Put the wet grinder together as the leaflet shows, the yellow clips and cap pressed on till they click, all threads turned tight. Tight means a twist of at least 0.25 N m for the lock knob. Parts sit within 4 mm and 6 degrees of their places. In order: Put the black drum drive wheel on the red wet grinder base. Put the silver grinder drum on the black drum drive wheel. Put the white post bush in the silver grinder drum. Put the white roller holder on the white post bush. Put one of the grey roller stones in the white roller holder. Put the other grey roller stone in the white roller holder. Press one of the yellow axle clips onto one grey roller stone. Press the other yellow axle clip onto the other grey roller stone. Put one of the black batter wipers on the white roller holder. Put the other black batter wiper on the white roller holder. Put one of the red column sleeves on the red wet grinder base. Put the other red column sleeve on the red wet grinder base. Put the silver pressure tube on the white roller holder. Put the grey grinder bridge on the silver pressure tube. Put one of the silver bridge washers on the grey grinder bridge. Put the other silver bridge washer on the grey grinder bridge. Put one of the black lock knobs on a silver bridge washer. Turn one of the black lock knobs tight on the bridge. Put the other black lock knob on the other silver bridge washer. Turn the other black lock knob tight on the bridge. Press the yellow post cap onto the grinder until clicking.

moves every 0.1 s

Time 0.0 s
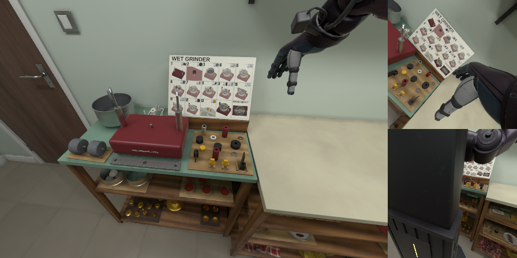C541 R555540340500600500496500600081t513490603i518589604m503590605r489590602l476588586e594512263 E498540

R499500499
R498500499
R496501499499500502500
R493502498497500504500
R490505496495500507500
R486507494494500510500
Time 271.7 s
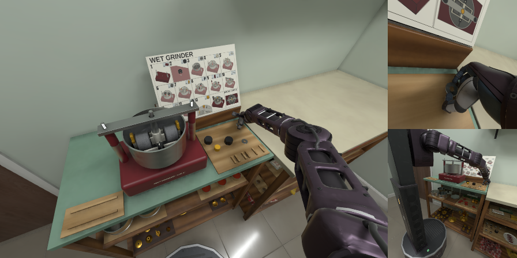C547 R561644393483598505530500595015t514519590i515556591m505537560r492534553l483533548e570576306 E492546

Rr500500498l500500498
Rm500500497r500500498l500500498
R500500499t500502499i501494498r500500498l500500498
R499499499m500500497r500500498
R499497499
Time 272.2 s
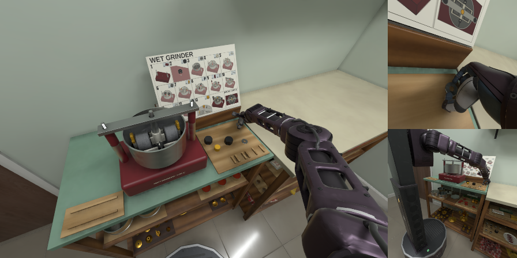C547 R561644392483598505530500595014t515520590i514556592m505537555r492533550l482533545e570576305 E492546

R499493499
R500487499t499502499m500501499r500501499l500501499
R497477496500497500500
R492467492500492500500
R486459487500486500500
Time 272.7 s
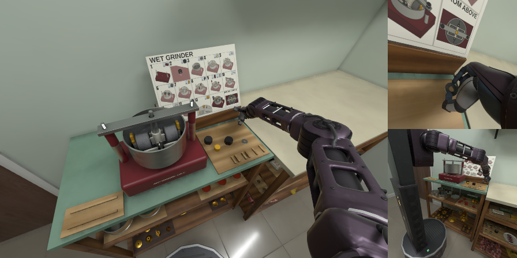C547 R560636391483598504525500597014t515520591i514556592m505538554r492534549l482534544e576571304 E492546

R478453481500481500500r500501499l500501499
R470449477500477500500e524474488
R465449474500474500500e518474491
R463451473499472500500
R461452472499470500500
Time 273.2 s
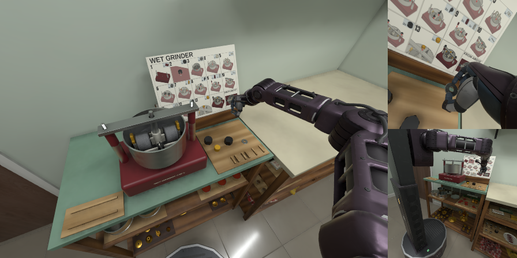C547 R543610379483599497481500598014t514520591i514556592m505538554r492535548l482535543e586559299 E492546

R460453472499469500500
R459454472500469501500
R457456472500468501500
R455457471499468500500
R455458471499470500500
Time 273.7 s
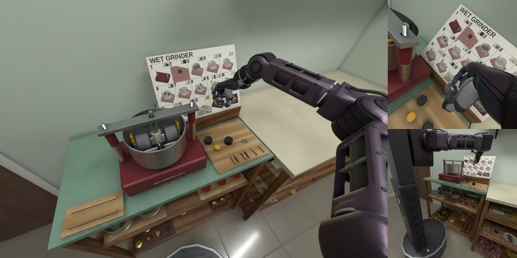C547 R523588365487599489433500575014t514520591i514556592m505538554r492535548l482535543e585552300 E492546

R454460471499472500500e481483511
R455464472500474500500
R457467473500477500500
R462475476499482501500
R467483480499487501500
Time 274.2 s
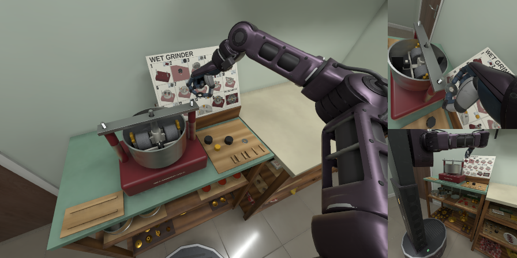C547 R503571352492598485410500544014t514520591i514556592m505538554r492535548l482535543e575545305 E492546

R476493485499492500500
R485502491500495500500
R493506495
hold
hold
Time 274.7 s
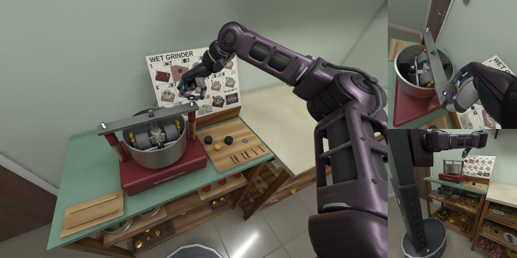C547 R498572349493598484408500538014t514520591i514556592m505538554r492535548l482535543e571545307 E492546

hold
R499501499497500501500
R499502498495500502500
R499504498
R499505498
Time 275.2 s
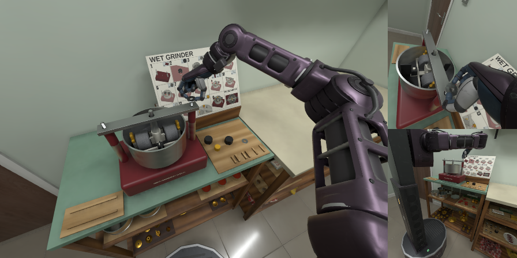C547 R498573349491597479408500538014t514520591i514556592m505538554r492535548l482535543e571546307 E492546

R499506499
R499506499
R499508499
R499509499
R499508499e501500500
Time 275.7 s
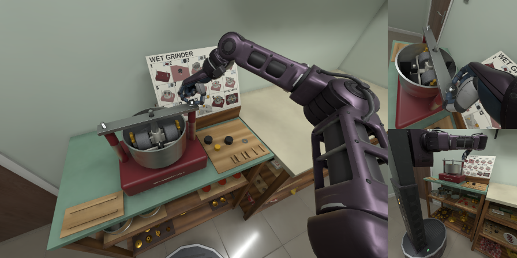C547 R498577349491597479408500538014t514520591i514556592m505538554r492535548l482535543e571548308 E492546

R499506498
hold
hold
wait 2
Ri500497499
R499498499t500501500i500499500
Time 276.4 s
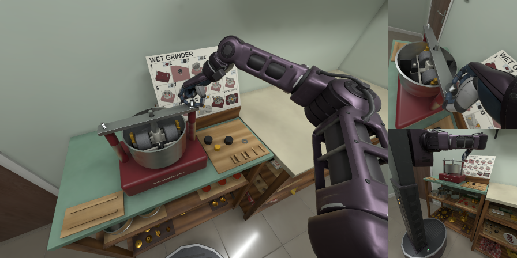C547 R498579349491597479408500538014t514520591i514556592m505538554r492535548l482535543e572548307 E492546

Rt500499500i500501500
R499496499t500496500i500503499
R499491499t499494501i499505500
R501485501t499494500i499509500m500499504r500500502l500500502
R508486509m500500505r500500503l500500503
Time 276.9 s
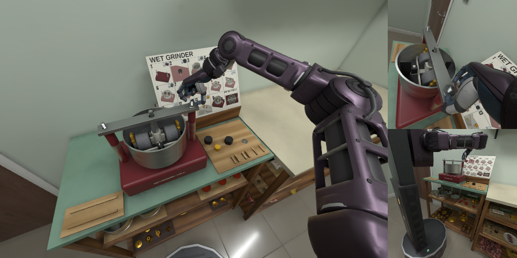C547 R498576349491597479408500538022t514514592i514561592m505537555r492535549l482535544e571547307 E492546

R518493518501500499500m500500505r500499503l500499502
R532511525502501498500m500500504r500500502l501498503
R542527526503502498500m500499503r500500502l501498503
R549537523504502498500l500499503
R552540519505502498500m500500501r500500502e520519491
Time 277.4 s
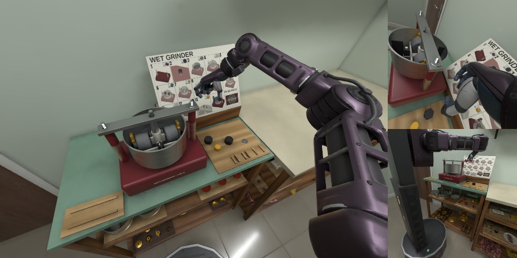C547 R515583361493598483408500540026t513513591i513566592m505536561r492535553l482533549e575552306 E492546

R553542514505502497500m500500501l500500501e522516488
R552542509505502497500r500500502
R551544505505502497500
R551544502505502497500r500499501
R550546498505502498500
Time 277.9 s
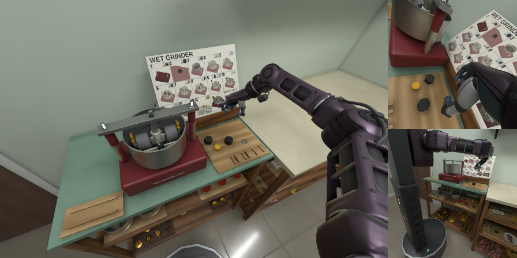C547 R542605366497600491410501543026t513513591i513566592m505536562r492534555l482532550e585561299 E492546

R547548495505502498500
R539549492505501498500
R530547491504501498500e510517487
R520542492503501498500e505514492
R511537494
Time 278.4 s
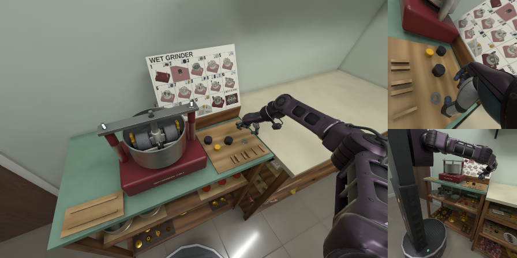C547 R560630363499600499411500545026t513513591i513566592m505536562r492534555l482532550e591571292 E492546

R504527497501501499500
R500518498
R499508499
R499502499
hold
hold
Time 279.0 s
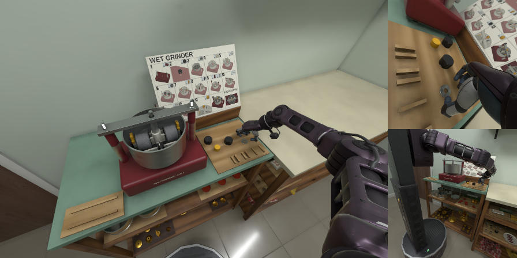C547 R562638363500600499411500546026t513513591i513566592m505536562r492534555l482532550e590575292 E492546

R499506499501500500500
R499512498
R499515498
R499513499
R499508499
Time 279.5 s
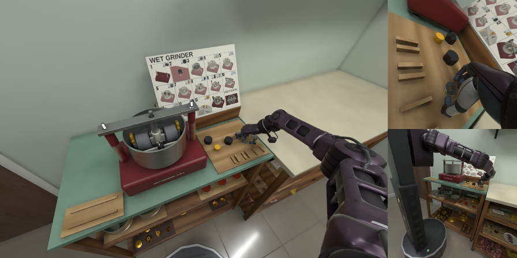C547 R562644363500600500411500546026t513513591i513566591m505536562r492534555l482532550e589578292 E492546

R499503499
hold
hold
Rt501512500i501488501
R499500499
Ri501490500
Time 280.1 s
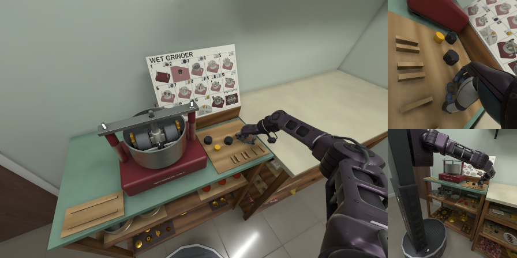C547 R562644363500600500411500546014t514520591i514558592m505536562r492534555l482532550e589579292 E492546

Rt500502500i500499500
Rt500497499i501497498m500500499r500500499
Rt500498498i501495497m500500497r500500497l501500498
Ri501495498
Rt500503499i500495499m500500497
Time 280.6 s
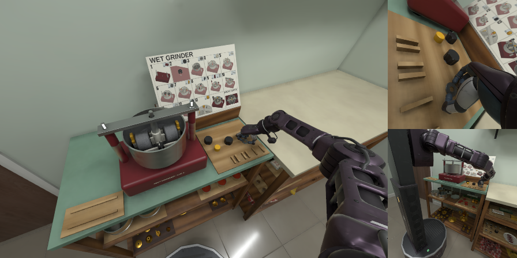C547 R562644363500600500411500546016t514518590i515556591m505536560r492534553l482532549e589579292 E492546

Ri500496500m500500497r500500498l500500498
Rt500503500r500500498
Rt500502499i501495499m500500497r500500498l500500498
R499499500r499501498l500501498
R499498500
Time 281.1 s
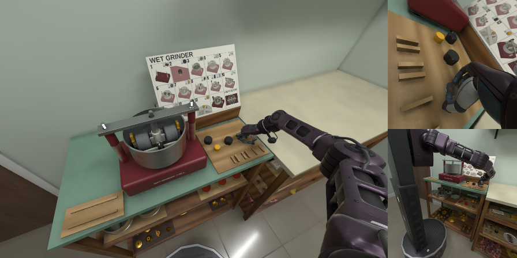C547 R562644363500600500411500546015t514519591i514556592m505536556r492534550l482533545e589579292 E492546

R499495499m500501499
R499489499
R499482498t500503499m500501499r500501499l500501499
R497472494500498500500
R494462489500496500500
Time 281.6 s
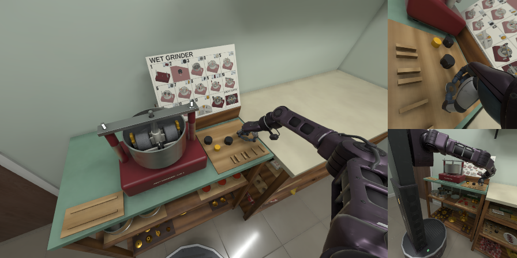C547 R561637362500600500411500545015t514519591i515557592m505538554r491535549l482534544e591575291 E492546

R487454480500494500500
R478451470500492500500
R469453464500491500500
R462458461500490500500e514481486
R457463462499490500500e507483494
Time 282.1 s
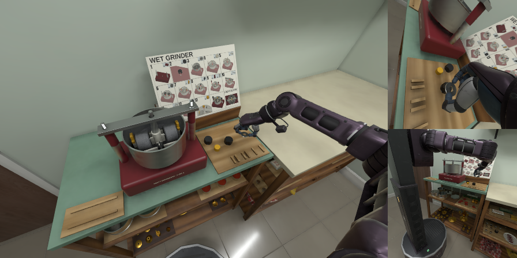C547 R552617350501600501406500534015t514519591i515557592m505538554r491535549l482535544e600565283 E492546

R453466464499489500500
R450469467499489501500
R446470468499488501500
R444472471499488501500
R443473473499488500500
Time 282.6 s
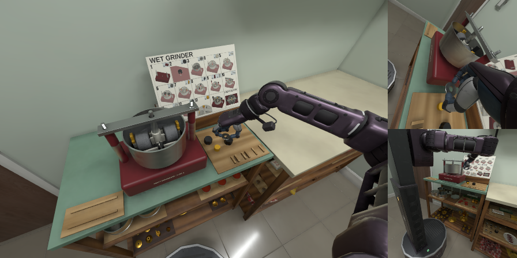C547 R524599332500600501401500514015t514519591i515557592m505538554r491535549l482535544e597560288 E492546

R442474476500488500500e473488529
R441474478500488500500
R439475480500487500500
R438476483499487501500
R438477486499488501500
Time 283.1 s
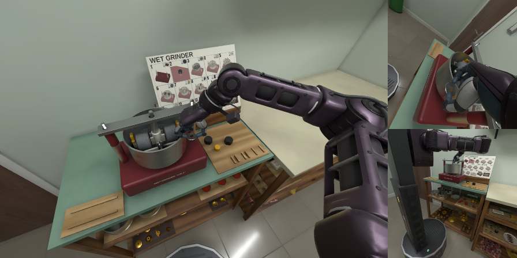C547 R495587321501600500400501492015t514519591i515557592m505538554r491535549l482535544e579554304 E492546

R438477489500489501500t499500499i500496498e446484525
R437479491500490500500t499501499i500495498m500500501l500500501
R436479494501490500500i501495498
R436480497500490500500t500505498i501493498
R436481501500490501500l501500500e435483504
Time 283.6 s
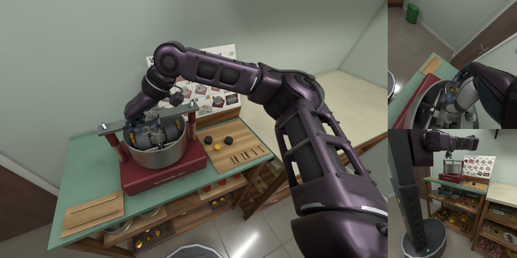C547 R463575318501600500404501473016t514519591i514556592m505538555r491535549l481535545e547547314 E492546

R440485504501492501500t500504498m500500499e438482498
R447489507501494501500e443482493
R456494509501495501500e451486490
R465498510501496501500e459490489
R478503508e475495492
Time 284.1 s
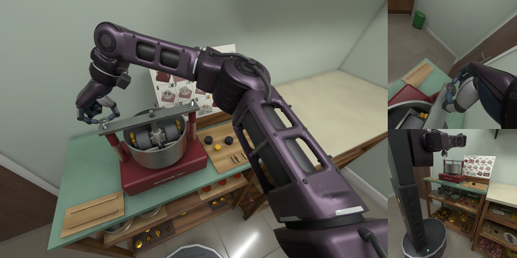C547 R438571321501600500407501462015t514519591i514556593m505538554r491535549l482535544e519539311 E492546

R490507505e488499497
R497506502
Rt500502498i501494497
Rt500502499m500499501r500500501
Rm500499502l500499501
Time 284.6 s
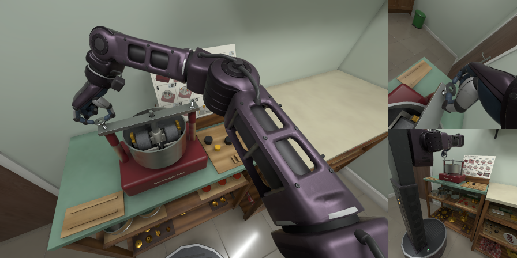C547 R435573323500600500408500462015t515519591i514556593m505537554r492535549l482535544e516539310 E492546

hold
Rt499502498i501495498m500500502r500499501
hold
R501500499
R501500499500499500500
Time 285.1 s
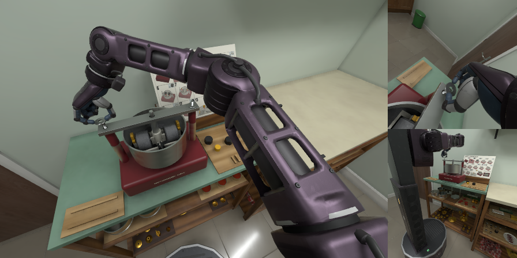C547 R435573323500600500407500462015t514519591i514556592m505537557r492534550l482534545e517539310 E492546

hold
hold
R500500499501500501500
R500500499501500503500
R501502499
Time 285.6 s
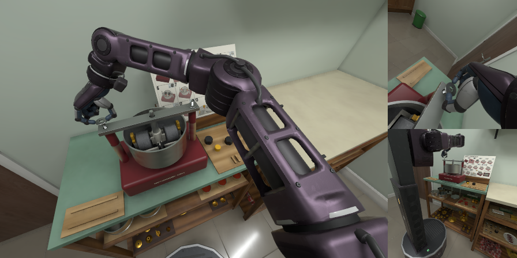C547 R436573323498600501408499461015t514519591i514556592m505537557r492534550l482534545e518540311 E492546

R500504499
R500506499
R499507498
R500508499
R500509499
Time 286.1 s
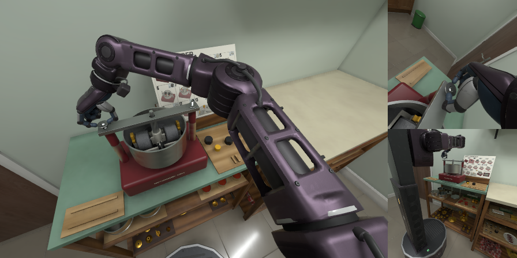C547 R436576323497600501408498461015t514519591i514556592m505537557r492534550l482534545e519542311 E492546

R500508499
R500506498
R500503498
hold
R499500499
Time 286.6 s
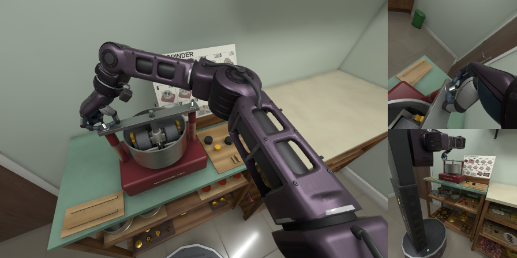C547 R436579323497600501408498461015t514519591i514556592m505537557r492534550l482534545e519543312 E492546

hold
hold
R500499499t499501500i500497499
Rt500500501i500499500
R500498499t500498500i500502500
R500497499t500495500i500505500
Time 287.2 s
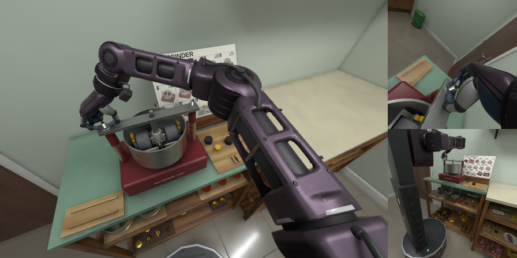C547 R436579323497600501408498461016t514519592i514556593m505537557r492534550l482534545e519543312 E492546

R500492498t499492499i499510499m500500501r500500501l500500501
R499486499t499496499m500500503r500499502l500499503
R494480506m500500504r500499503e490486493
R489478515i500501500l501500503e476484489
R485486522m500500502r500500502e466492485
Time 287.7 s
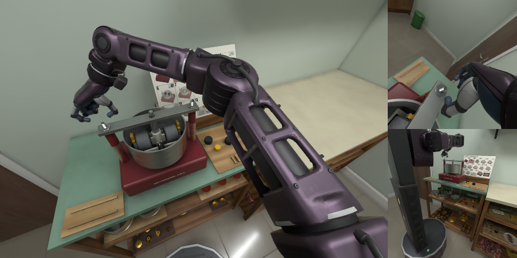C547 R434572326497600501408498461026t513513591i513566592m505537561r492533553l482533548e514539309 E492546

R484497523r500500502
R488506517m500500501l500500501
R494509508
R498507502
R500502500
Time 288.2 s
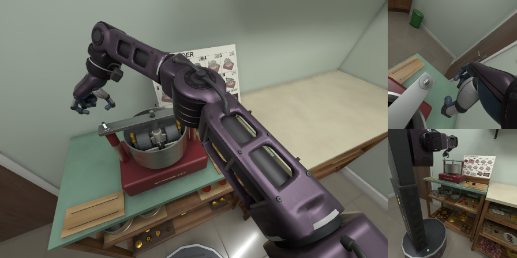C547 R429573334497600501408498461026t513513590i513566592m505537562r492533555l482533550e501541304 E492546

hold
hold
hold
Rt500500501i500501501m500500501
Rt501497507i500506508m500501510
Rt502489512i502514512m499508527
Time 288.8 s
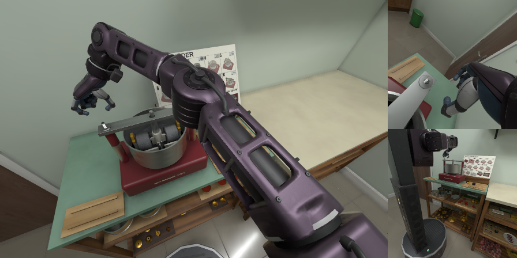C547 R429573334497600501408498461030t514511595i513570597m505537569r492533555l482533550e501541304 E492546

Rt501481511i504518510m499531539
Rt499482506i506515504m500550531
Rt499488501m501539515
Rt499495500i503503500m501524502
Rt499498499m501510499
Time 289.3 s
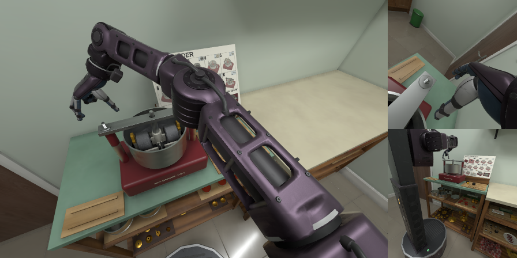C547 R429573334497600501408498461081t513490603i520589604m505586606r492533555l482533550e501541304 E492546

hold
hold
R504494502501501500500t500514502i500488501m500488500
R510489507m500488500
R522487514500502500500t500511501i500488500m500488500
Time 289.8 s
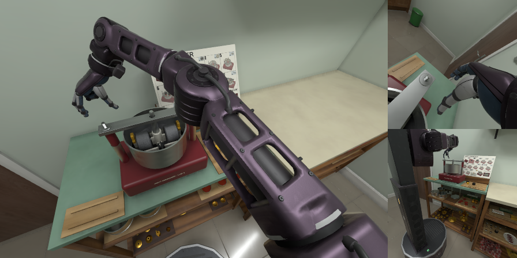C547 R432570336497600502407498462065t513500605i520578605m505579605r492533555l482533550e502540304 E492546

R534487521500503500500i500496500m500494500
R548489526500504500500t500503498i500495500m500495500e540491516
R558490527500505500500t500503498i500496500m500495500e550489517
R564492526499506500500t500499500e556491514
R565494523499506499500t500505501i500494500m500494500r500501498l500500498e554496509
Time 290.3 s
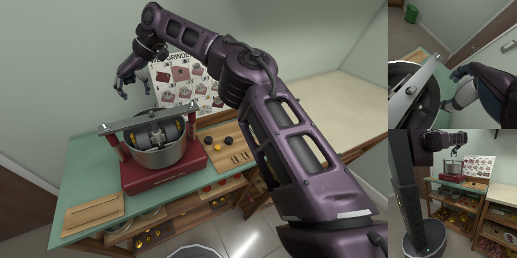C547 R458566349497600501405498470053t513505605i520571605m505571605r492533555l482533550e523536311 E492546

R565497521500507499500t500503500i500499500m500499500r500501500l501500500e553498507
R565499519500507499500t500508500i500498500m500498500r500500499l500500499e552500503
R566500517500507499500t500500499i500502500m500502500r500500502l500500501e551497498
R567503515499507499500e548497494
R567506513499508499500e547501492
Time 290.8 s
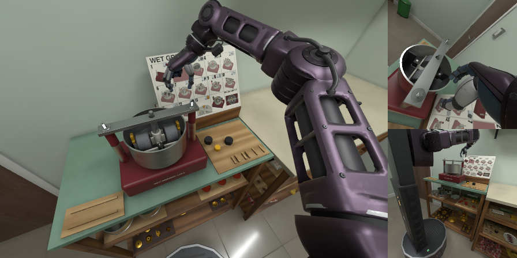C547 R492566359498600501402499483049t513509604i520570605m505570605r492534555l482533550e549534312 E492546

R566511511499508499500e545507491
R565516509500508499500e545511489
R564523506500508499500e543514489
R559532503500507499500e540518487
R553540502500507500500e536521487
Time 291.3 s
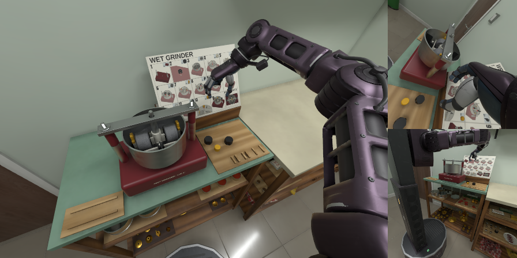C547 R525578362499600501400499496050t513508604i520570605m505571605r492534556l482533550e572540306 E492546

R544548500500507500500e530523489
R536556498500507499500
R527562497500507499500
R519564497500506499500
R512562497500505499500
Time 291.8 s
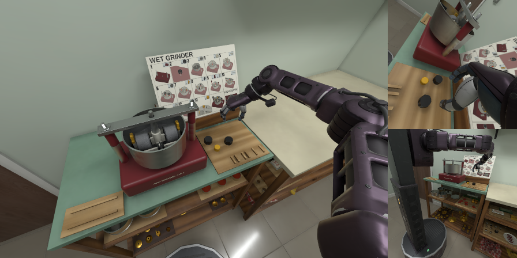C547 R540608362500600501400500508050t513508604i520570605m505571605r492534556l482533550e583554301 E492546

R507558497500504500500
R503549498500504500500
R501539499
R500527499
R499518499501501500500e497505501
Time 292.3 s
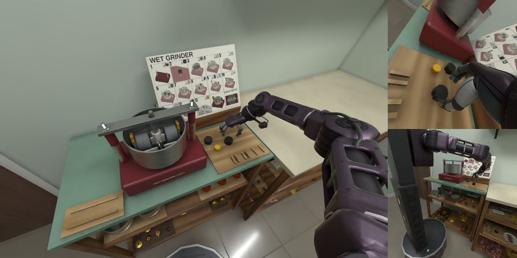C547 R542630362500600500401500512050t513508604i520570605m505571605r492534556l482533550e583566300 E492546

R499509499e499501501
hold
hold
hold
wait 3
R499498499
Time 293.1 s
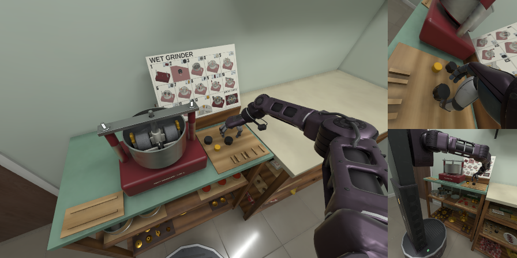C547 R542631362500600501401500513050t513508604i520570605m505571605r492534556l482533550e582566301 E492546

hold
hold
hold
R499504499
R498509498499500499500
R498514498
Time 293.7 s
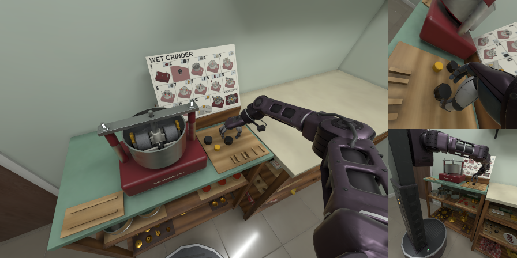C547 R542633361500600500401500513050t513508604i520570605m505571605r492534556l482533550e582567301 E492546

R499517499
R499515499
R499510499
R499505499
hold
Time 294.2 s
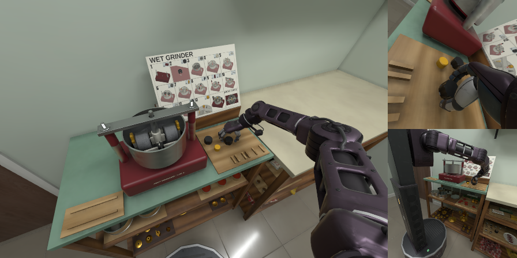C547 R542639361501600500401501513050t513508604i520570605m505571605r492534556l482533550e580571302 E492546

hold
hold
Rt500512500i500488500m500488500
Rt500510500i500496500m500496500r500500499
Rt500504500i500497500m500497500r500499500
Ri500497500m500497500
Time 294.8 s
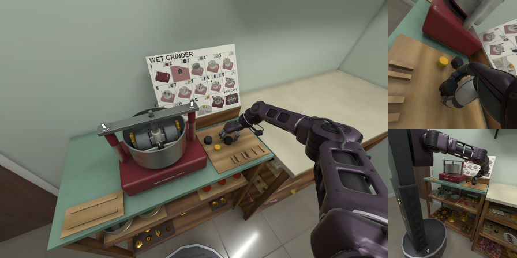C547 R542639362501600500401501513037t513516604i520565606m505565606r492533555l482533550e580571302 E492546

Rt501511498i499491499m500491498r500500499l500500499
Rt502522494i499487497m500487496r500500497l501500498
Rt502527492i499486496m499488495
Rm499489496r500500497l501500498
Rt502527492i498485496m500487496l500500498
